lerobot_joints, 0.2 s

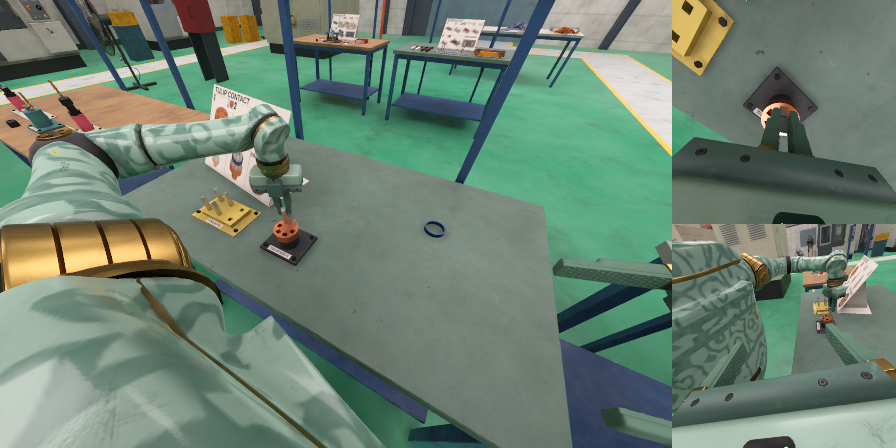R joints 44 21 -14 121 -98 110 -73, 333 -58 308, -42 89 -19, 90 44 6, 110. L joints -24 84 29 119 -131 109 37, 358 451 107, 1 0 -100, 71 -70 0, 11. Torso joints 308. Camera 136 55 504, 50 48 -72, 69 -73 0
{"right_j1.pos": 44.0, "right_j2.pos": 20.6, "right_j3.pos": -14.0, "right_j4.pos": 120.6, "right_j5.pos": -97.6, "right_j6.pos": 110.1, "right_j7.pos": -73.5, "right_grip.pos": 100, "left_j1.pos": -23.6, "left_j2.pos": 84.5, "left_j3.pos": 29.1, "left_j4.pos": 119.3, "left_j5.pos": -130.5, "left_j6.pos": 108.6, "left_j7.pos": 36.9, "left_grip.pos": 10, "t1.pos": 307.8}

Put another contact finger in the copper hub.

{"right_j1.pos": 43.9, "right_j2.pos": 20.7, "right_j3.pos": -14.0, "right_j4.pos": 120.6, "right_j5.pos": -97.6, "right_j6.pos": 110.1, "right_j7.pos": -73.6, "right_grip.pos": 100, "left_j1.pos": -26.2, "left_j2.pos": 85.3, "left_j3.pos": 29.5, "left_j4.pos": 119.0, "left_j5.pos": -129.3, "left_j6.pos": 105.5, "left_j7.pos": 38.5, "left_grip.pos": 0, "t1.pos": 308.4}
